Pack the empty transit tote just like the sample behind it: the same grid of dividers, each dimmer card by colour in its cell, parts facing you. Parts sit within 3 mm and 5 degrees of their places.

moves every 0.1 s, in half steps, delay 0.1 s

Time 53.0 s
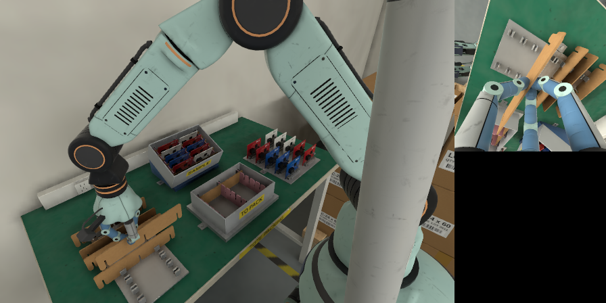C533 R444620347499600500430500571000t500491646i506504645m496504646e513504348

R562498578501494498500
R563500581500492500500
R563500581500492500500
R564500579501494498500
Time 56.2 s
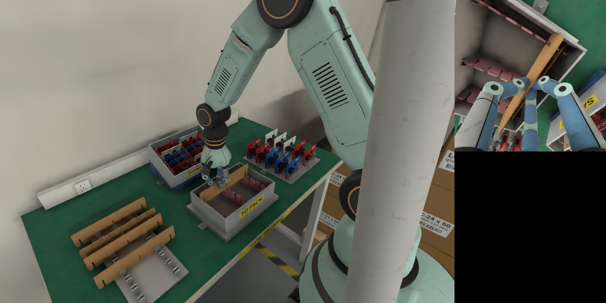C533 R492635409501600499432501573000t500491646i506504645m496504646e530502375

R500530500
R500526500
R501524498
R501518498
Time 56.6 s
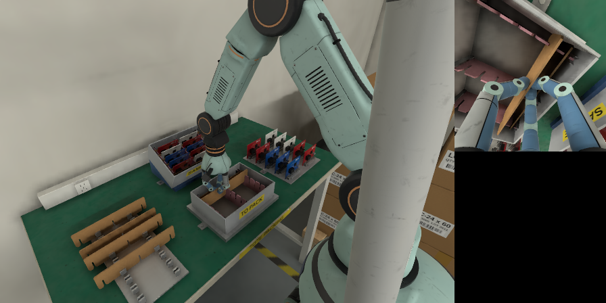C533 R492641409501600499432502573000t500491646i506504645m496504646e527505378

R500510500t500519489i477487482m522486482
R500504500t500507497i492495495m508495495
R500504500t500499500i501500500m499500500
Rt500497500i503501500m498501500
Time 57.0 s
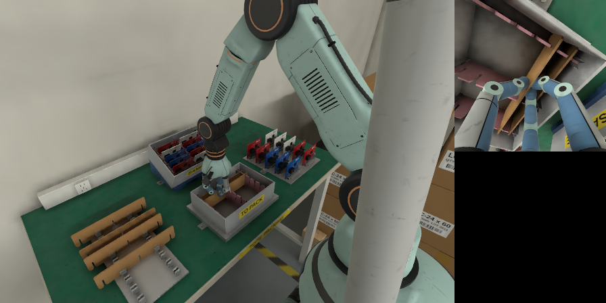C533 R492644409501600499432501573000t500490646i506504646m495504646e525507379

Rt500496499i504502499m496502499
Rt500493500i506503500m492503500
Ri507504501m492504500
Rt500498501i507503502m494502501
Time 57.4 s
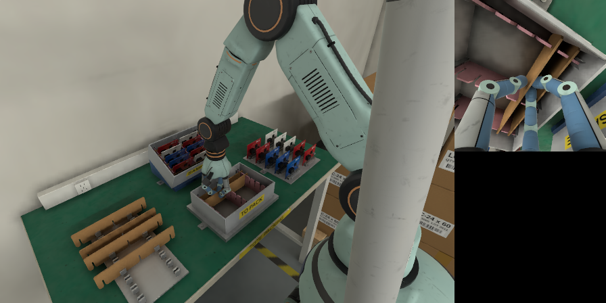C533 R492644409501600499432501573009t500485646i510506645m491507646e525507380

Ri505502501
hold
R500498500i502502501m498500501
R500482500i502502501
